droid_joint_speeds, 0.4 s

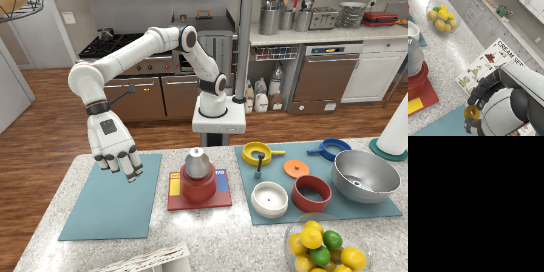R joints 30 32 65 13 84 -102, 703 -224 1130, 2 -1 -100, 79 62 1, 26, tips 22 42 176, 34 89 178, 9 90 177, -14 60 80, -31 59 73. Torso joints 529. Base. Camera 1152 64 1653, -76 -9 -64, -9 100 -3

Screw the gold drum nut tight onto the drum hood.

[-0.24, -0.23, 0.14, -0.24, 0.67, -0.82, 0.92, 0.000, 0.000, 0.000, 0.000, 0.000, 0.000, 0.000, 0.000, 0.000, 0.000, 0.000, 0.000, 0.000, 0.000, 0.000, 0.000, 0.000, 0.000, 0.000]
